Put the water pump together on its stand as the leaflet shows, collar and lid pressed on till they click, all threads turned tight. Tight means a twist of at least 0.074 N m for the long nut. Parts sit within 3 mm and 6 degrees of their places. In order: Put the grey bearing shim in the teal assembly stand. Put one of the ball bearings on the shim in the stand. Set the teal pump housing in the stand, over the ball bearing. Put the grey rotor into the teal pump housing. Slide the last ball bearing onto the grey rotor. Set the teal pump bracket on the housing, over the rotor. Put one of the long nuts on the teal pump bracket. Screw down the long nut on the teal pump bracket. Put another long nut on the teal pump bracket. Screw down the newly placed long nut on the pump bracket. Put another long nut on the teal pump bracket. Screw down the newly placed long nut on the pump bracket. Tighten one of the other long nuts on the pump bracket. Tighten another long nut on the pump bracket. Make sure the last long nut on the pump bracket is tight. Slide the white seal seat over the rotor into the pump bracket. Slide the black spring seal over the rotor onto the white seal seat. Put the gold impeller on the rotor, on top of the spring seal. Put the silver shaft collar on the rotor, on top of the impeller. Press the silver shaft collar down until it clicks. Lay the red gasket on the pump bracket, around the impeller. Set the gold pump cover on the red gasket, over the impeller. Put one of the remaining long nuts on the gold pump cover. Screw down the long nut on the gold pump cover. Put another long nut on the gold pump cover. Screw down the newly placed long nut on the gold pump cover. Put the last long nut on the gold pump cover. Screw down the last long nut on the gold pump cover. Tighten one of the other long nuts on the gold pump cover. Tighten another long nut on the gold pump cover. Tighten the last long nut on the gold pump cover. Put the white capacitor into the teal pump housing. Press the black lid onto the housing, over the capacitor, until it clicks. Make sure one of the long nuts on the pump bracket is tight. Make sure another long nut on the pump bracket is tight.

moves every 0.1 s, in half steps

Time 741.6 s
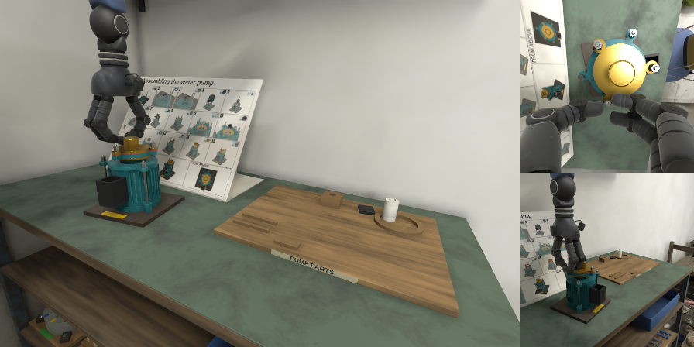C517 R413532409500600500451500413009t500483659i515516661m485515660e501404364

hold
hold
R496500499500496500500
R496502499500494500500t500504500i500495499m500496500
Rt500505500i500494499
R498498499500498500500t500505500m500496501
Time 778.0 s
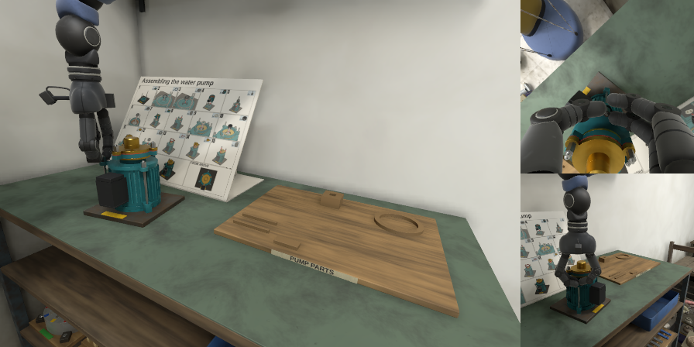C517 R405541395500600501467499594001t500487659i515508660m485513661e500416364

Rt500514490i500490493m500487492
R498498499500504500500t500520485i500487490m500482489
R497498503500524500500t500519486i500490494
R496498505500542500500t500520486i500492496m500480489
R497498503500532500500t500521486
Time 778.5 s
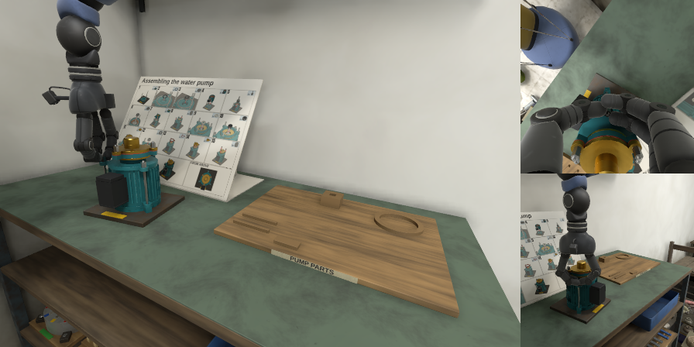C517 R405541395500600501485500599000t500488658i515500655m485513660e500418364

Rt500516490i500495497m500484492
Rt500505497i500498499m500494498
Rt500499500i500501500m500500499
R496496501502496501500t500497500i500503500m500502500e498494501
R496494499502492501500t500496500i500504500m500504500
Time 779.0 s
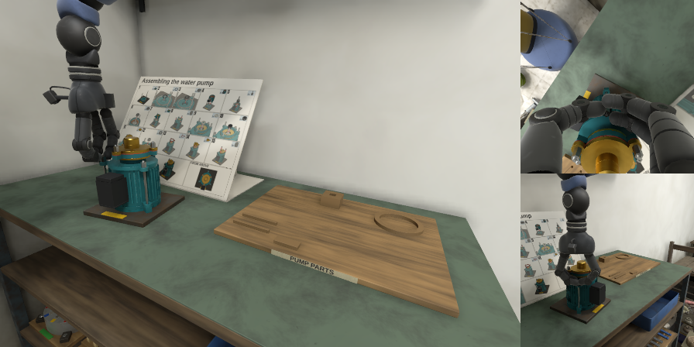C517 R405541396500600501485499599000t500486659i515502656m485515660e500418364

R499496498500480500500i500504500m500504500
R499498496500470500500m500501500
R497498495500478500500i500508502m500498500
Ri500508503
R499496498501498498500i500507503
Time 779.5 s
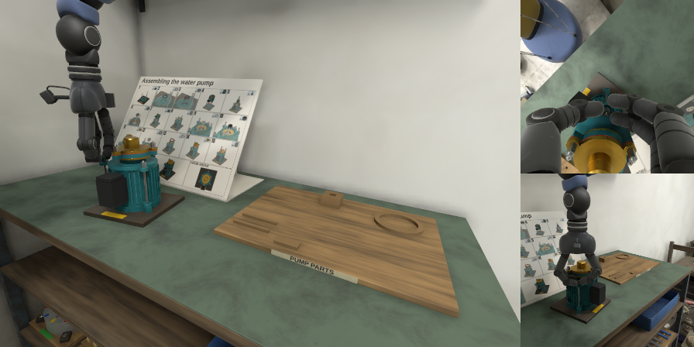C517 R405541395500600501470499595007t500484659i515511658m485515660e500416364

R498496499i500505503
R496498499500502500500
R496500499500510500500
R497500497500516500500t500505500i500496500m500495500
R497500497500512500500t500506500i500495500
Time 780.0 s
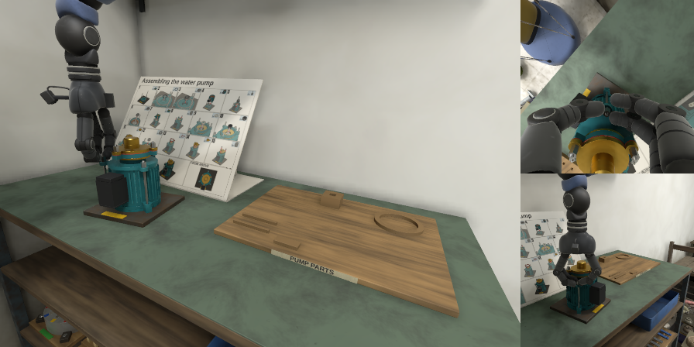C517 R405541395500600501477499597004t500486659i515513660m485514661e500417364

Ri500495500m500499500
Rt500499500i500495500m500500499
Rt500507495i500495497m500492495
Rt500514490i500490493m500485492
R498498499500506500500t500520485i500487490m500480489
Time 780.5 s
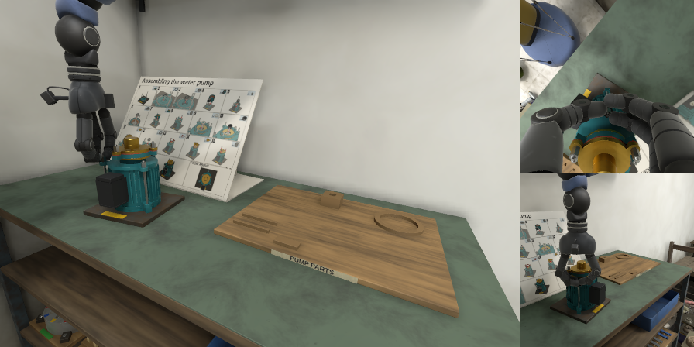C517 R405541395501600501478499598000t500488658i515502656m485514660e500418364

R498498501500526500500t500519486i500490493
R497498503500544500500t500520486i500492496m500479489e501510498
R497498503500532500500
Rt500516490i500494497m500483492
Rt500505496i500499498m500494497
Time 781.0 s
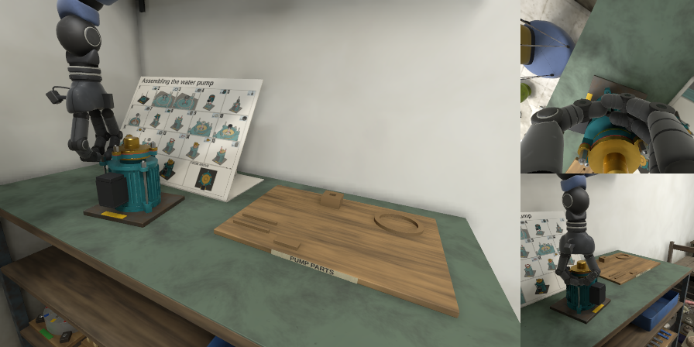C517 R405541395501600500500500600000t500489659i515500656m485514661e500419364

R498498501502498501500t500499500i500501500m500500499
R496496501t500498499i500503499m500502499
R496494499501494498500t500497500i500504500m500503500
R499496498501476498500t500496500i500504500m500504500
R499496496500462500500i500507501m500502500
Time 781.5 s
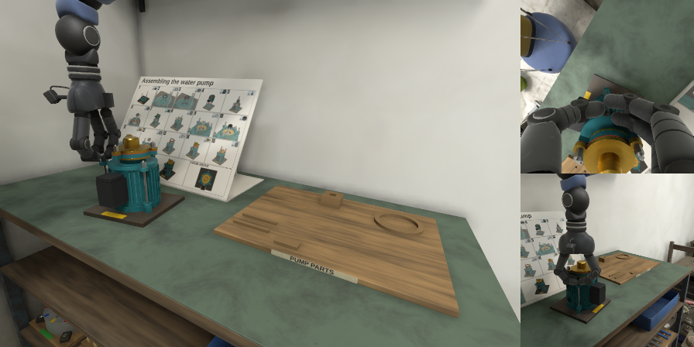C517 R405541396501600501487499599004t500484659i515505655m485518661e499418364

R500496494500472500500i500508503m500498500
Ri500508504
R497500497500498500500
R496500499i500503502m500499499
hold
hold
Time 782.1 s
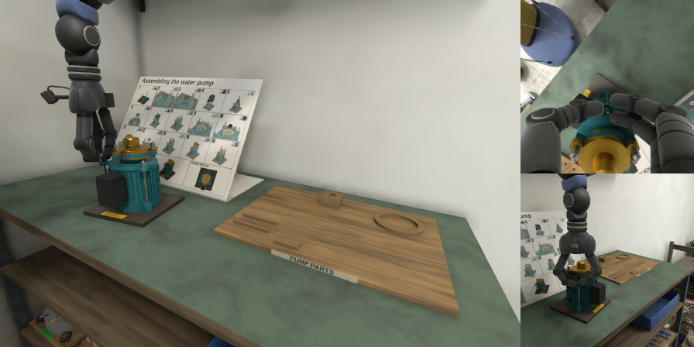C517 R405541395501600501478499598009t500483658i515514660m485515660e500417364

hold
hold
hold
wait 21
R498498499500498500500
R498500499500496500500t500504500i500496500m500496500
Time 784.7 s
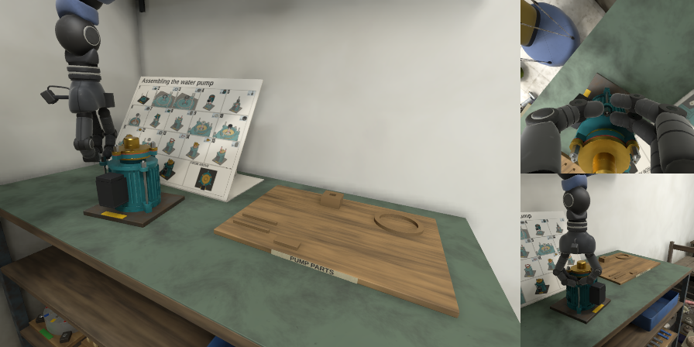C517 R405541395500600501478499597009t500483658i515514660m485515660e500417364

Rt500505500i500495500m500495500
Rt500505500i500495500m500495500
Rt500499500i500495500m500501500
Rt500506495i500495497m500494496
Rt500514490i500491493m500487492
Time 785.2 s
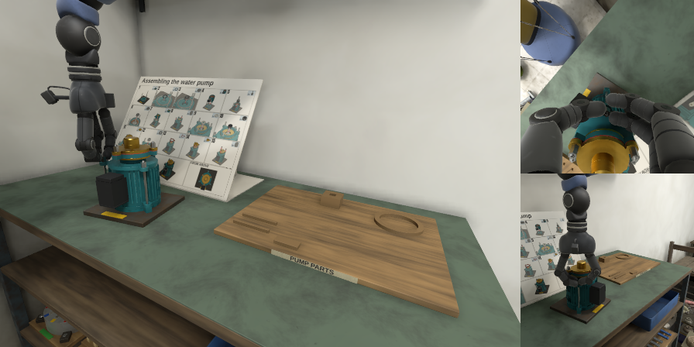C517 R405541395500600501476499597001t500487658i515507659m485513660e500417364

R498500499500504500500t500520486i500487490m500482489
R498498501500526500500t500519487i500490494m500482490e500502500
R497498503500544500500t500520487m500480490
R497498503500532500500i500492496
Rt500515490i500494497m500484492
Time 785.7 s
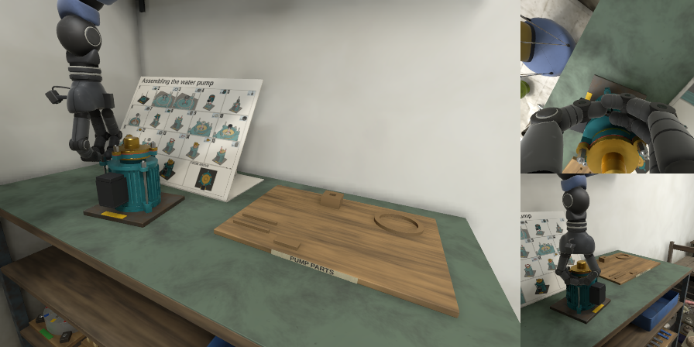C517 R405541395500600500497500600000t500489658i515500655m485514661e500418364

Rt500505497i500498499m500494497
R496500501502498499500t500499499i500501499m500500499
R496498501t500498499i500503499m500502499
R496496499500494500500t500497500i500504500m500504500
R499494498500478500500t500497500i500504500
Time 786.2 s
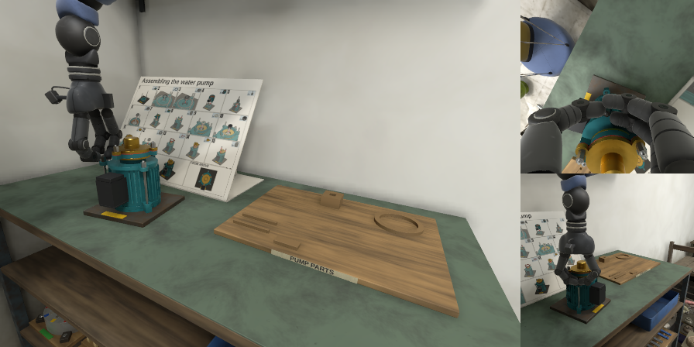C517 R405541396501600501495499600001t500486658i515503655m485516660e499418364

R499496496500464500500i500508502m500501500
R499498496500474500500i500509503m500498500
Ri500508504
Ri500505503
Ri500503502
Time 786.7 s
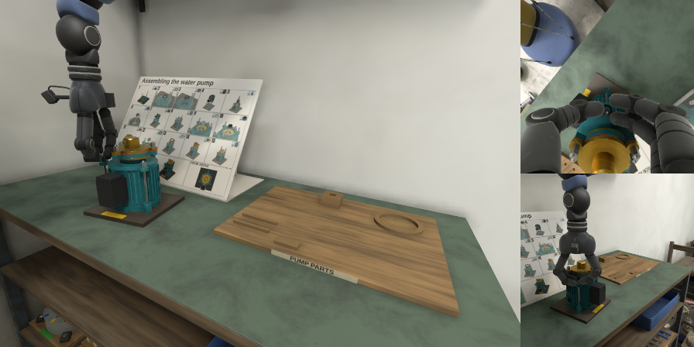C517 R405541395500600501478499598008t500484658i515513659m485515660e500417364

Rt500497501i500504501m500502500
hold
R499496498
Rt500499500
R498492499i500501500
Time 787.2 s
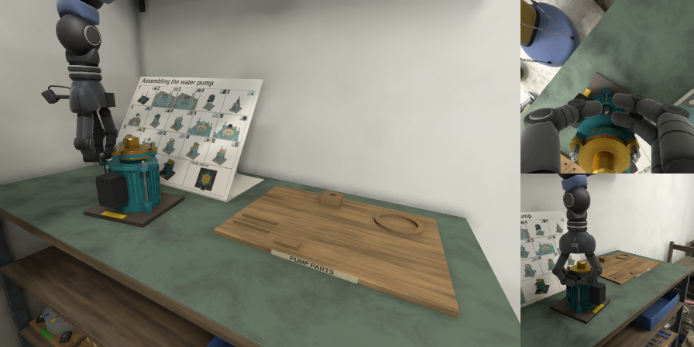C517 R405540395500600501478499598013t500481659i515517660m485517660e500417364

R499466502500496500500
R507438506500488500500e508440500
R527420523500464500500e518412495
R543420538500440500500e527416485
R553442547498428499500
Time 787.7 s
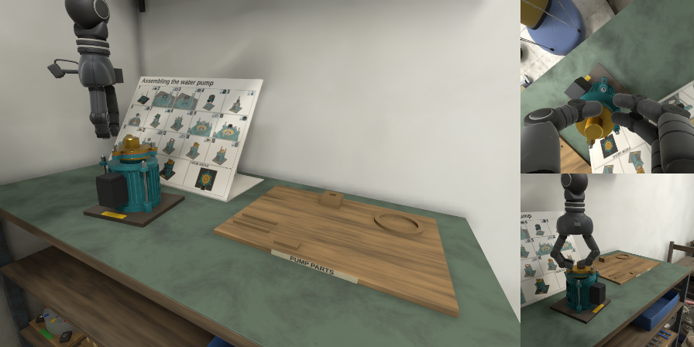C517 R411525400500600502454498589014t500481659i515518660m485517660e504401363

R557468548499422498500
R556500550500422500500e520478487
R552536549500424500500e512500493
R548554541501434498500e502516499
R532558526501456498500e502528501
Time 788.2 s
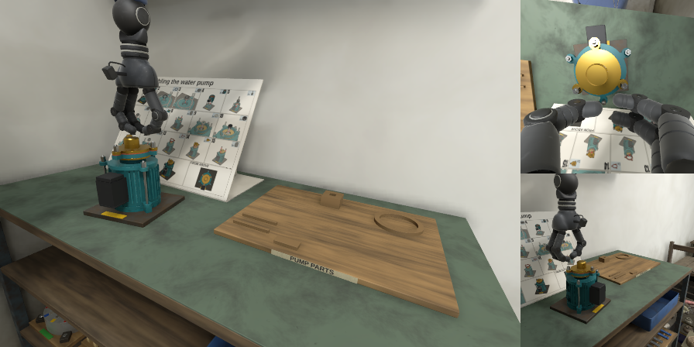C517 R426529413499600500408499539014t500481659i515518660m485517660e508397360

R514542515502476501500e501522504
R505522504502490501500
hold
hold
hold
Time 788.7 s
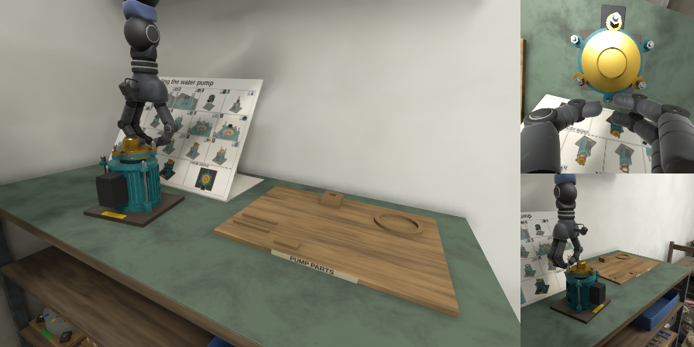C517 R428535415499600501404499528014t500481659i515518660m485517660e508399360

R498512506501488498500
R499524512501476498500
R497526510500482500500
R497522503
R497512497
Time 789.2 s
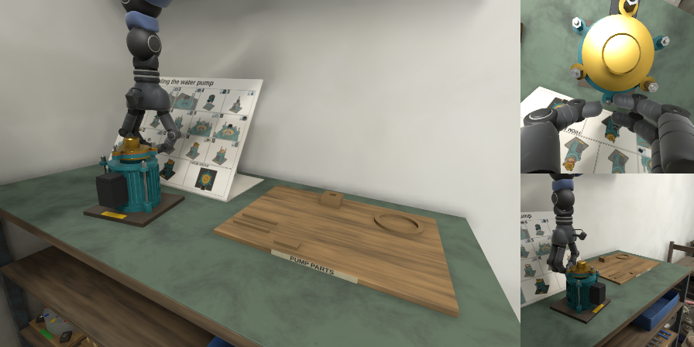C517 R428540417499600500401499517014t500481659i515518660m485517660e506402362

hold
hold
hold
R498498501500490500500t500501500
R497498503500482500500t500504499i500497499m500497499
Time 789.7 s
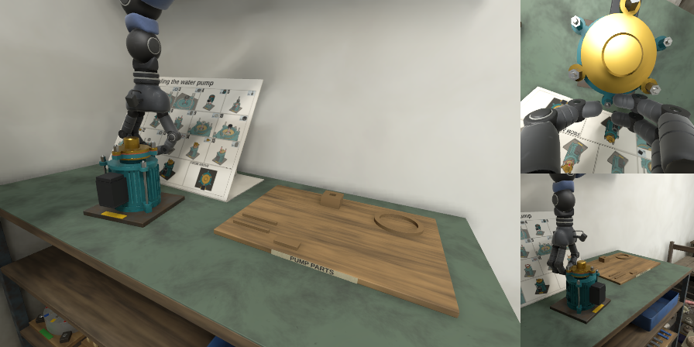C517 R428541417499600501401499514014t500481659i515518660m485517660e505402362

R498498501t500504500i500497500m500496500
R498498499500496500500t500504500i500495500m500495500
Rt500504500i500496500m500495500
Ri500495500m500495500
Rt500504500i500501500m500495500
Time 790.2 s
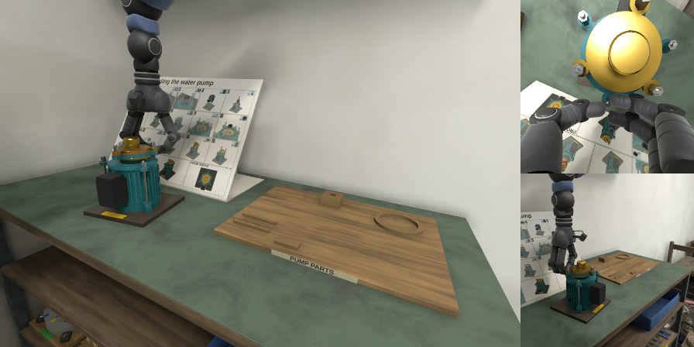C517 R428541418499600501400499508002t500487659i515513660m485511660e505402362

Rt500504497i500496498m500497498
Rt500511492i500489494m500492494
R497498497500504500500t500513490i500486492m500491493
R499498498501522498500t500509493i500489494m500496497
R499496498501542498500t500510494i500488494m500498500e502514499
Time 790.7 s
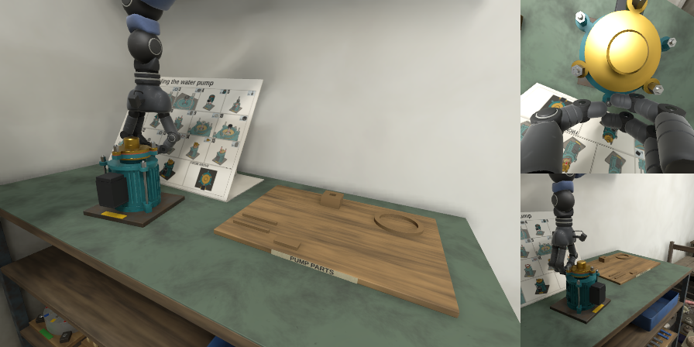C517 R428541418499600501401499515000t500488658i515514660m485502655e506403362

R499496498500550500500t500512493i500486494m500497500
R499498496500552500500t500514491i500484492m500496499
R499498496500554500500t500516489i500483490m500494497
R497498495500550500500t500517488i500481489m500493496e506514495
R495498494500530500500t500518486i500479487m500492494
